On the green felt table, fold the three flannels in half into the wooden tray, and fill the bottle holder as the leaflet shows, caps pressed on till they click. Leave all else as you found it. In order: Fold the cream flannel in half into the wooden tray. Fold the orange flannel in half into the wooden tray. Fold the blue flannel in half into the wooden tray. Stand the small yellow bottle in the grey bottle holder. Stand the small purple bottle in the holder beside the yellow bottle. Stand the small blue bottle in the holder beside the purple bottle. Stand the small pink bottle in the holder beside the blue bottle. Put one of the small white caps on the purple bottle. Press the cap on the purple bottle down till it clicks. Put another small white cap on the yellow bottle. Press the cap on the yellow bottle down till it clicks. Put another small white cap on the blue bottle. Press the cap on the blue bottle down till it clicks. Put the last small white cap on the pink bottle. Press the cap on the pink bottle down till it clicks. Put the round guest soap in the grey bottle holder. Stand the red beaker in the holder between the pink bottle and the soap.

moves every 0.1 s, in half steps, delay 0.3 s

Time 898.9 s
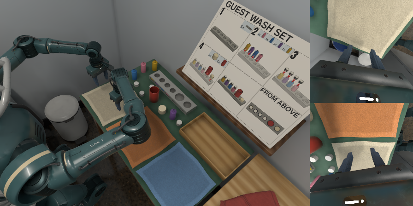C554 R468716403500600499430500428053e490646333 L435717442500600500430500428053e360658441

R490510508500512500500 L504508505500512500500
R490508508500512500500 L503506502500512500500
R492506504500508500500 L503504502500510500500
R496504502500504500500 L502502501
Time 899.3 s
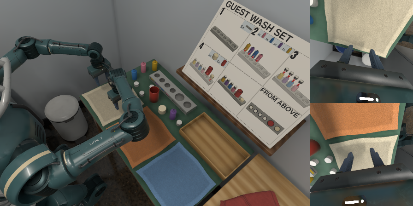C554 R466718405500600500423500436050e489646335 L436719443500600500423500436050e361659441

hold
hold
L500502500
R500506500 L500508500
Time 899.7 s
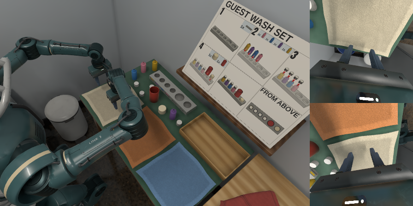C554 R465719405500600500421500439050e488646336 L436719443500600500421500439050e362660441

R500516500 L498516499
R498526499 L498526499
R498532499 L498534499
R498536499 L499536497502500501500
R498536496 L499534497
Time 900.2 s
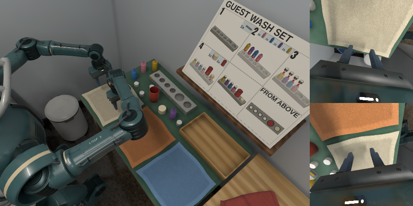C554 R465722405500600500421500439050e488648337 L436722443500600500421500439050e362661441

R499528497 L498528499
R498520499 L497522501
R498510499
L500504500
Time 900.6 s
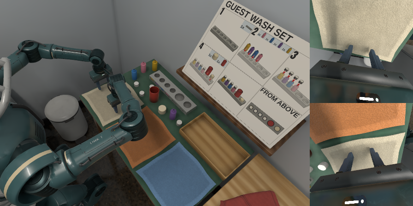C554 R464728405500600500421500439050e488651337 L436728443499600500421500439050e362664440

R500500500
hold
hold
R500502500 L500502500
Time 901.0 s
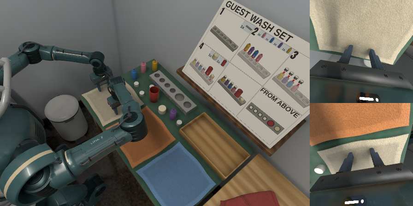C554 R464731405500600500421500439050e488652337 L436731443500600500421500439050e362666440

R500504500 L500504500
R500506500 L500506500
R500508500 L500508500
R500508500 L500508500
R500508500 L500506500
L500506500
